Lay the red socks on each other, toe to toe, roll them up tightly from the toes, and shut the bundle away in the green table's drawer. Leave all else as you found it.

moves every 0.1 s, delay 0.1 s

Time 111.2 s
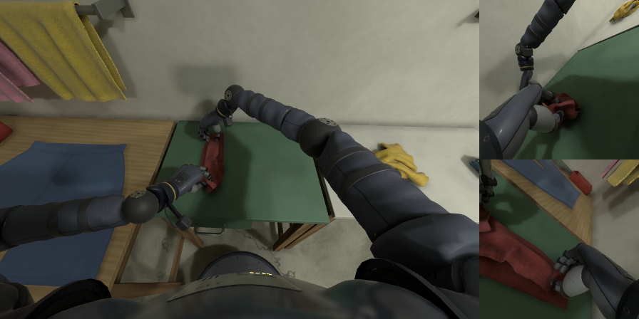C554 R471632372500600500400500503021t515529624i521565625m504565626r488565622l472567609e549574318 L471628317520593532450538422000t516451620i521436627m503438627r487445622l472445609e372578261 E497554

Rt500498500i500502500l500499500
Rt500504499i500498499m500498499r500495500l500495500
Rt501511498i500495499m500497499
Rt502517495i499492498m500495498
Rt502515495i499492498
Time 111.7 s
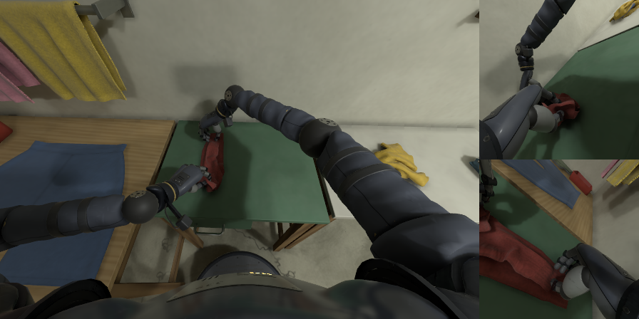C554 R471632372500600500400500503010t516537622i521561624m504562624r488560622l472562609e549574318 L471628317520593532450538422000t516451620i521436627m503438627r487445622l472445609e372578261 E497554

Rt501507498i500496499m500497499r500498500l500498500
Rt499498502i500500501m500499501
Rt499491503i500503501m500501501
Rt499489504i500504502r500498500l500498500
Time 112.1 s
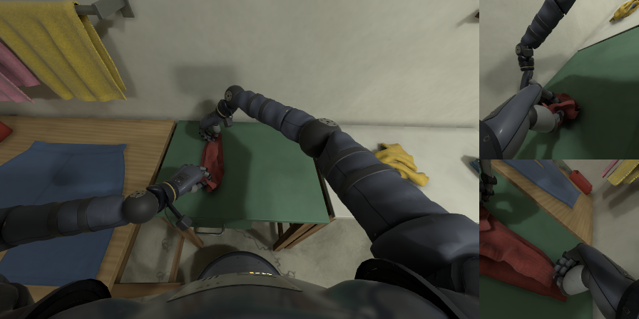C554 R471632372500600500400500503004t516540621i521559624m504560624r488559622l472561609e549574318 L471628317520593532450538422000t516451620i521436627m503438627r488446622l472445609e372578261 E497554

Rm500501501r500498500l500498500
Ri500502501
hold
Rt499500500m500499500r500499500l500499500
hold
R500498500t499499500i500502501m500501500r500501500l500501500 L500500501
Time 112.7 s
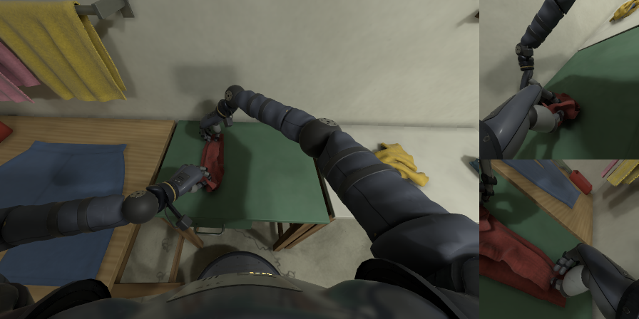C554 R471632372500600500400500503013t515532624i521560625m504560625r488556622l472558609e549574318 L471628317520593532450538422000t516451620i521436627m503438627r488446622l472445609e372578261 E497554

R501494500t500496500i500505501m500504500r500506500l500506501 L500499502
R504487500500500501500t500494500i500507500m500507500r500509500l500509500 L501497503
R509481499500501502500i500506500m500506500r500510500l500509500 L501495502
R520478496500503505500m500504500r500507500l500507500 L501493504495499503500
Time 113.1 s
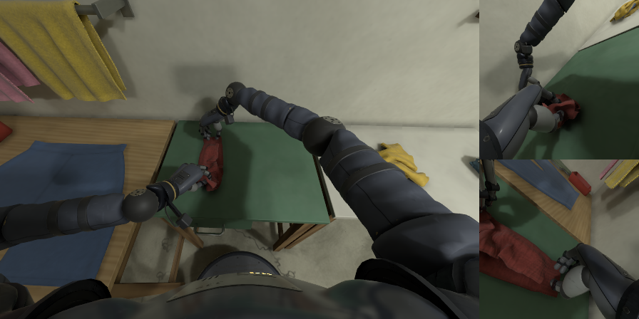C554 R473627372499600500400499504024t515527624i521567625m504566625r488564622l472566609e553572318 L471627318520593532450538422000t516451620i521436627m503439627r488446622l472445609e372577262 E497554

R533478493501505508500t500498500e557498498 L502491507488497507500
R544479492501506509500 L504490510484496510500e513482538
R549480491500506510500t500498500i500501500m500502500r500502500l500502500 L504491511483496510500
R550484490500506510500t500498500i500502500r500502500l500502500 L503492512483495510500i499530487
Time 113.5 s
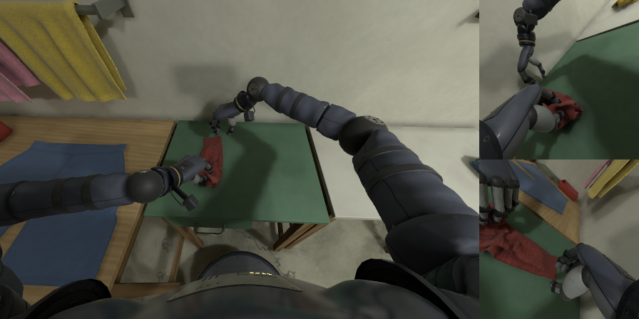C554 R489618369486599502402486512028t515526624i521568625m504568625r488568622l472570610e579572315 L471624321507599513452514414000t516451620i521436626m503439627r488447622l472445609e376571275 E497554

R550488490501506509500m500502500 L502492513482494509500
R551492491501506507500 L502493513482492509500l500501500
R552496491500506506500e547501471 L503495514482490508500t505469480
R551498491500506505500 L503497516482489507500
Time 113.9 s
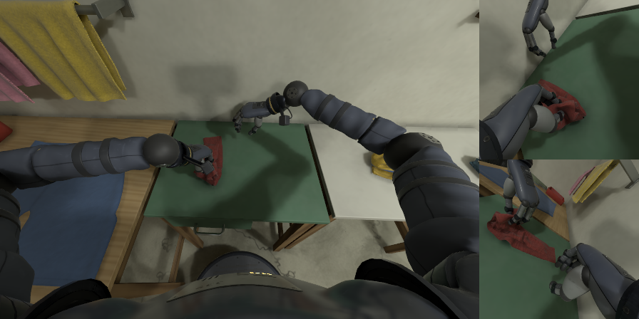C554 R511614365475597506406474521031t515524624i521570625m504570625r488570622l472572610e602574303 L472621326494599486462485409000t516452620i521437626m503439626r488447622l472445609e386565289 E497554

R549499491501505504500 L502500519481489507500m501516492r500501500
R538499493500504503500 L502502520481489506500t506468479i498530487
R526500496500503502500 L502504521482489505500
R513500498500502501500 L501507521482489504500m502516492
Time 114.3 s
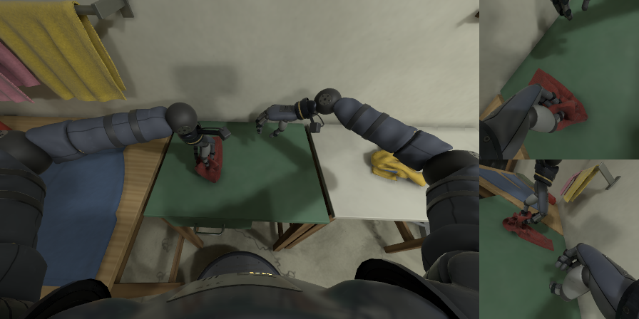C554 R528613362471595509409469527031t515524624i521570625m504570625r488570622l472572610e614575292 L472621333490590458480457412000t516452621i522438627m502440626r488447622l472446609e397563299 E497554

R504500499 L500510521481489503500r500501500
L500511520481489502500t506467478l500501500
L500512519481489502500
L500512518485489501500e525503511
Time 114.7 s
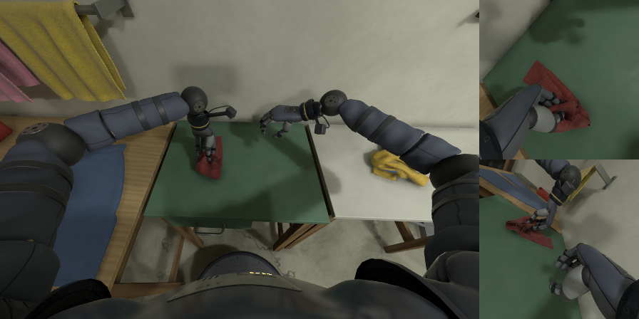C554 R529613362470595509409469527031t515524624i521570625m504570625r488570622l472572610e615575291 L473625341497574432496432427000t515453621i522438627m502440626r488448622l472446609e410566306 E497554

L500511518491489501500m502516492e521504508
L499507514500492500500t505472483i497526489m502514494l500499500e508502503
L499504508508496500500t502489495i498516494m502508496r500497500l500496500
L498501505513499501500t500509502i498504498m502501498r500492500l500493500
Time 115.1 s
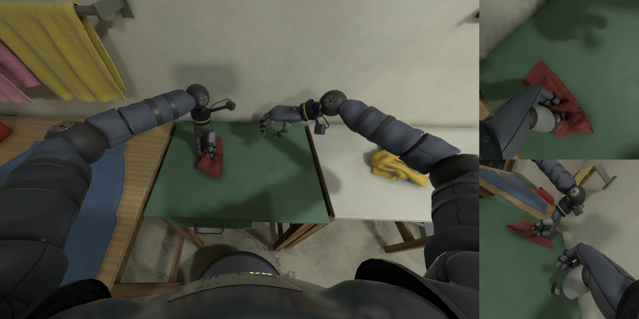C554 R529613362470595509409469527031t515524624i521570625m504570625r488570622l472572610e615575291 L473629347504573432504432427000t516454621i524439626m503440626r488447622l472444609e414567307 E497554

L499500504514500501500t499510503i497504499m501502499r500495499
L500500504514500501500t499517503i498498499m501496499r500491500l500492500
L500500504514500501500t499511502i498499500m501498500r500497500l500497500
L500499505514500501500t499515501i499492500m501493500r500492500l500492500
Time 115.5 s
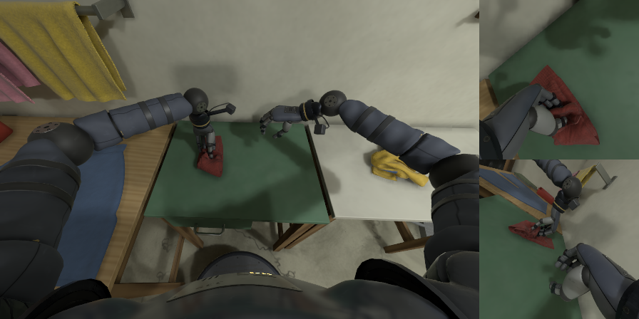C554 R529613362470595509409469527031t515524624i521570625m504570625r488570622l472572610e615575291 L473629349503584447505446416015t515469624i521439625m504438625r488438622l472437609e408566305 E497554

L500499505514500501500t500503500i500498500m500499500r500498500l500498500
L499499504514500501500t500504500i501493500m500493500r500493500l500492500
L499499504514500501500t501497500i501498500m499498500r500498500l500498500
L499492504512500501500t500504500i500493500m500493500r500493500l500493500
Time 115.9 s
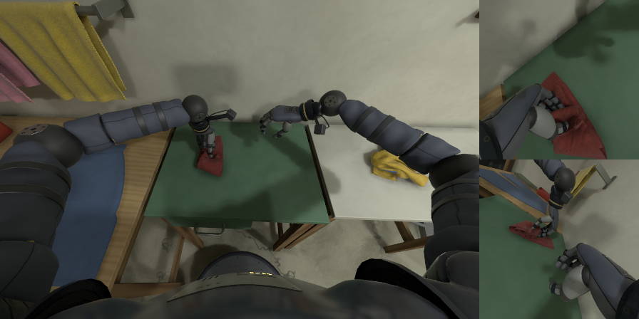C554 R529613362470595509409469527031t515524624i521570625m504570625r488570622l472572610e615575292 L473629352502594466506466406026t515475625i521433625m504433625r488433622l472431609e404565303 E497554

L500483504509500500500t500499500i500499500m500499500r500499500l500499500
L500476503507500500500t500506500i500493500m500493500r500493500l500493500e494486499
L500474500507500500500
L500480499505500500500
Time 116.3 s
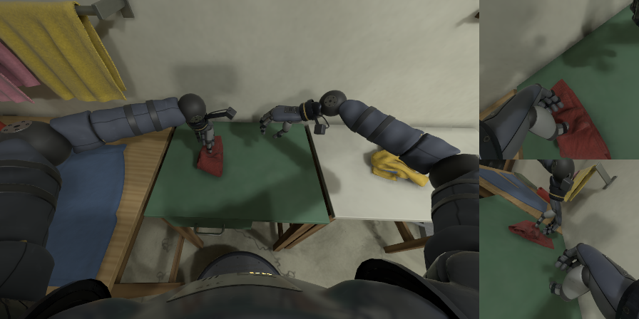C554 R529613362470595509409469527031t515524624i521570625m504570625r488570622l472572610e615575291 L473620354501597478506478403036t515478625i521427626m504427625r488427622l472425609e402561302 E497554

hold
hold
hold
hold
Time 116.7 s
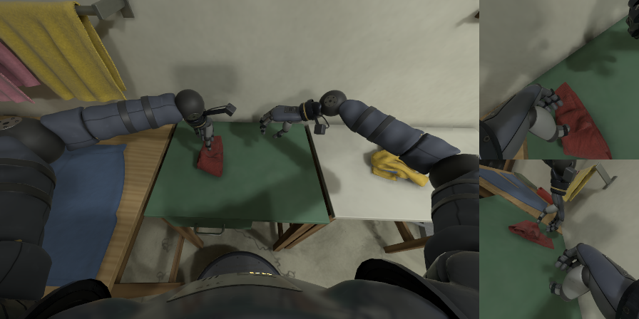C554 R529613362470595509409469527031t515524624i521570625m504570625r488570622l472572610e615575291 L473618354502598479506479402039t515480625i521426626m504426625r487425622l472423609e401560302 E497554

hold
L501499493503503500500t500504500i500496500m500496500r500496500l500496500
L501499485506507500500
L502500474511513499500
L503500464515518498500
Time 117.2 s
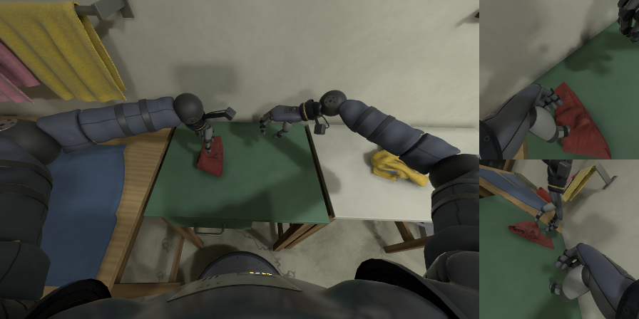C554 R529613362470595509409469527031t515524624i521570625m504570625r488570622l472572610e615575291 L473618350500599486498486401046t515483625i521422625m504422625r487422622l472420609e396561298 E497554

L502502461516519497500
L502505464515517497500e476508477
L502512475513512498500
L501519486511507498500
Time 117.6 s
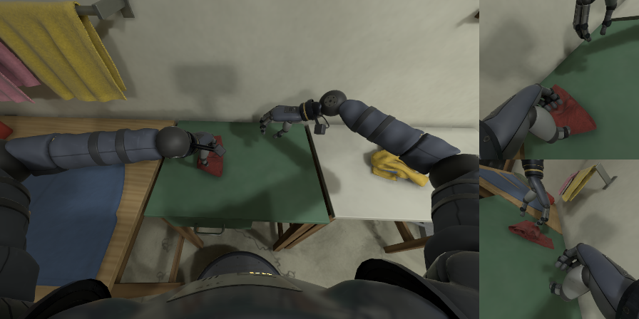C554 R529613362470595509409469527031t515524624i521570625m504570625r488570622l472572610e615575292 L474619335503600509472509404047t515484625i521422625m504422625r487421622l472419609e386565289 E497554

L500523494510503497500
L500523498508501497500
L500518499506500498500
L500512500504500499500t500498500i500503500m500503500r500503500l500503500
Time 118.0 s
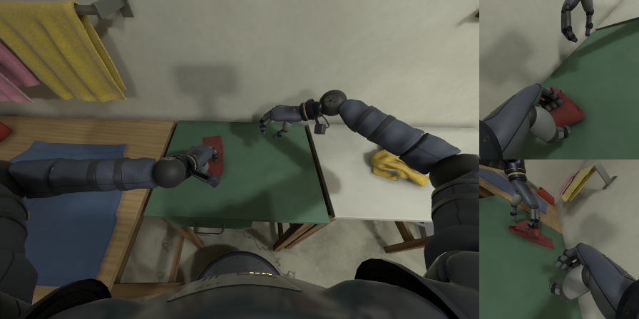C554 R529613362470595509409469527031t515524624i521570625m504570625r488570622l472572610e615575292 L475628333507597522469523408047t515484625i521422625m504422625r487421622l472419609e385574284 E497554

L499506500503500499500t501493499m500501500r500506500l500506500
L499502499503500498500t500495500i500503500m500503500r500503500l500503500
L500501498504500498500t501493499i500503500r500505500l500504500
L500501498504500499500t501483496i499510498m500506499r500504500l500503500
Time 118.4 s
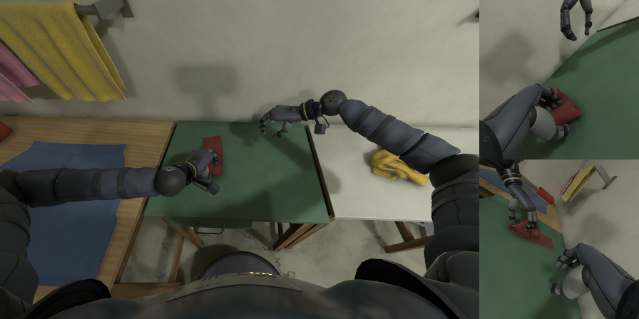C554 R529613362470595509409469527031t515524624i521570625m504570625r488570622l472572610e615575292 L474631333510596527469529409040t515479624i521424626m504424625r487425622l472424609e384576282 E497554

L499501499504500499500t503467489i499519496m500510498r500505500l500504500
L499501499503500499500t505458480i499525492m500514496r500504500l501504500
L499501498503500499500t504468483i500521493m500513496r500505500l501505500
L499502498504500499500t503477488i500520493m500511497r500506500l500506500
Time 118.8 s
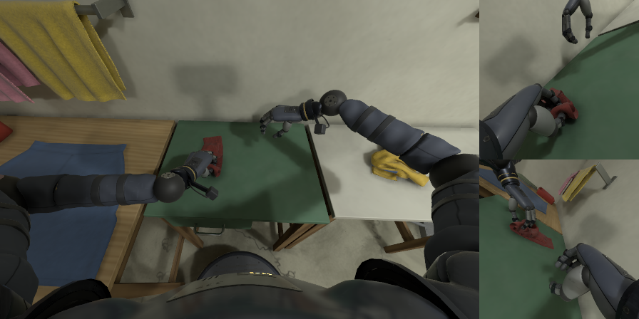C554 R529613362470595509409469527031t515524624i521570625m504570625r488570622l472572610e615575292 L474631333511594533470535411005t517454618i521435624m504433623r487430622l472428609e383578280 E497554

L500502499504500499500t503478488i499521493r500506500l500505500
L500502499503500498500t503477487i498522492m501511497r500505500l500504500e499501498
L499502499503500498500t503476485i498524491m501512496r500505499l500504500
L499502499504500499500t504475485i500525491r500505499l500504500
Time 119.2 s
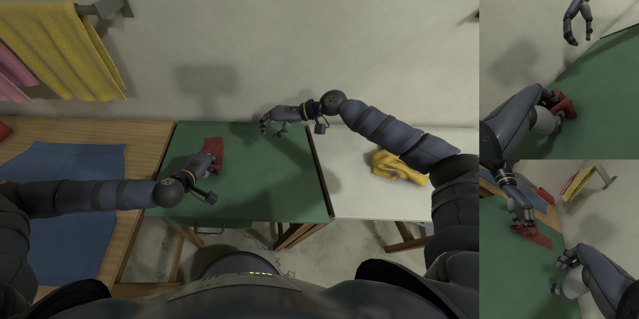C554 R529613362470595509409469527031t515524624i521570625m504570625r488570622l472572610e615575292 L474631332513592538471540413003t517453618i520434625m504435624r487435622l473435609e382579279 E497554

L499502498504499499500m500512496
L499502499504499499500t504474484i500526490r500504500l500502500
L500503499503500499500t503473484m500513496r501504500l500502500
L500502500502500499500m501513495
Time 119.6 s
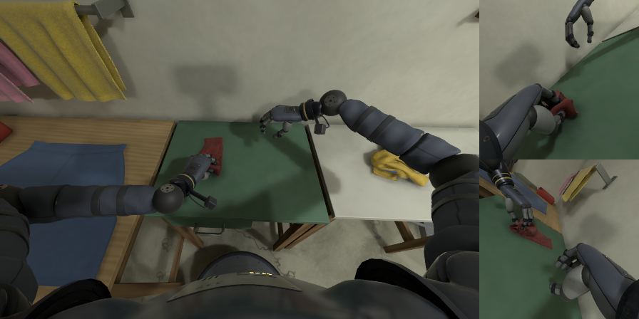C554 R529613362470595509409469527031t515524624i521570625m504570625r488570622l472572610e615575292 L474631332514589544471546416002t517453619i518435625m503436624r487438622l472438609e382582277 E497554

L499497503494499501500i505526490r501504499
L499491507486498504500t505472483m502513495r500504499l500501500
L500487511482498506500i501527489l500501500
L502486513481499506500t502470481i491524490m500515494r500504499l500502500
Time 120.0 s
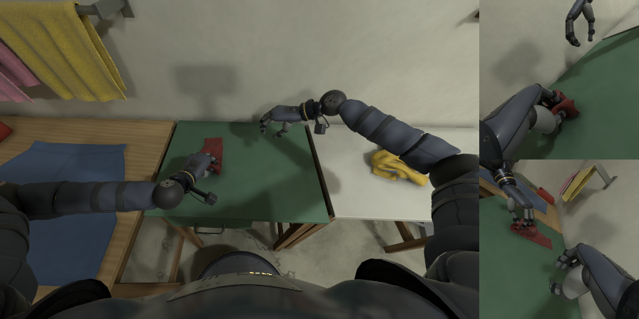C554 R529613362470595509409469527031t515524624i521570625m504570625r488570622l472572610e615575292 L474629333511594533472535411002t520455620i531439625m505436625r488441622l472440609e384576282 E497554

L501485515481498506500t502468480l500502500
L501485516481498506500t503467479r500503500l500502500e514469525
L500487517481497505500m501515494r500503500l500502500
L500489517481495505500t503466479
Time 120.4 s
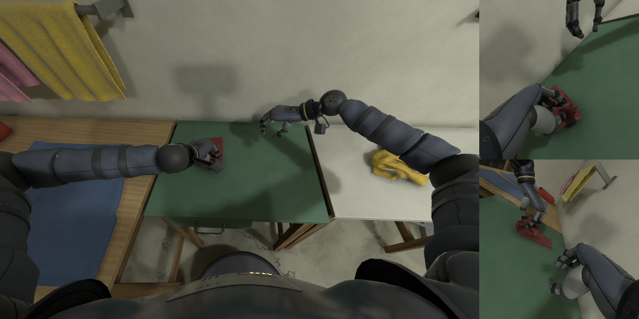C554 R529613362470595509409469527031t515524624i521570625m504570625r488570622l472572610e615575292 L474623340501600502473503404001t518456621i531442624m504438625r487443622l472442609e389564292 E497554

L501493519481494505500
L500497520481494504500t504465478i489521491m500515493r500502499l500501500
L500500521481494504500
L500502522481495503500i491522490
